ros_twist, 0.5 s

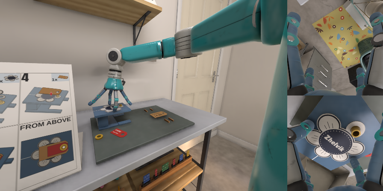R 559 -282 911, 4 16 -99, -96 27 0, 89, tips 0 -51 123, 92 0 112, 0 51 123, -91 0 113. L 335 278 1127, 0 -1 -100, 0 -100 1, 126, tips 0 73 123, 73 0 123, 0 -73 123, -73 0 123. Base. Head -46 13. Camera 142 -67 1060, 68 -70 -22, -71 -70 0

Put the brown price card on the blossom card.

right_twist: {linear: {x: -0.026, y: -0.040, z: 0.062}, angular: {x: -0.04, y: 0.02, z: 0.00}}
right_gripper: {position: 0.070}
right_thumb: {thumb_x: 0.000, thumb_y: 0.023, thumb_z: -0.006}
right_index: {index_x: 0.000, index_y: 0.000, index_z: 0.000}
right_middle: {middle_x: 0.000, middle_y: -0.022, middle_z: -0.004}
right_ring: {ring_x: -0.005, ring_y: 0.000, ring_z: -0.003}
left_twist: {linear: {x: 0.000, y: 0.000, z: 0.000}, angular: {x: 0.00, y: 0.00, z: 0.00}}
left_gripper: {position: 0.126}
left_thumb: {thumb_x: 0.000, thumb_y: 0.000, thumb_z: 0.000}
left_index: {index_x: 0.000, index_y: 0.000, index_z: 0.000}
left_middle: {middle_x: 0.000, middle_y: 0.000, middle_z: 0.000}
left_ring: {ring_x: 0.000, ring_y: 0.000, ring_z: 0.000}
cmd_vel: {linear: {x: 0.000, y: 0.000}, angular: {z: 0.000}}
head: {pan: 0.00, tilt: 0.00}
